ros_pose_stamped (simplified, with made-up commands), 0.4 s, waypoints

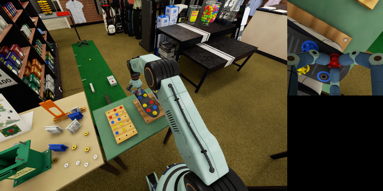R 610 39 131, -8 -1 -100, 99 14 -8, 18, tips 0 -19 133, 14 7 132, -15 7 132. Base. Camera 46 183 773, 62 -22 -76, -34 -94 0
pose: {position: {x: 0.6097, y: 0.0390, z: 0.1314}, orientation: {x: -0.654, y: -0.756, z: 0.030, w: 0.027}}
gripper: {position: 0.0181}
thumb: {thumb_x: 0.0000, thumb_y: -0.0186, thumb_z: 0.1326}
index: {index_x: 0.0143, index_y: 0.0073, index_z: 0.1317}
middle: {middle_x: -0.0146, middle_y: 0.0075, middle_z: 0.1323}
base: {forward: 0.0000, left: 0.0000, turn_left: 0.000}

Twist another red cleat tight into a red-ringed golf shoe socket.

pose: {position: {x: 0.6102, y: 0.0395, z: 0.1344}, orientation: {x: -0.916, y: -0.400, z: 0.036, w: 0.012}}
gripper: {position: 0.0037}
thumb: {thumb_x: 0.0000, thumb_y: -0.0101, thumb_z: 0.1265}
index: {index_x: 0.0029, index_y: 0.0021, index_z: 0.1232}
middle: {middle_x: -0.0033, middle_y: 0.0008, middle_z: 0.1231}
base: {forward: 0.0003, left: 0.0001, turn_left: 0.000}
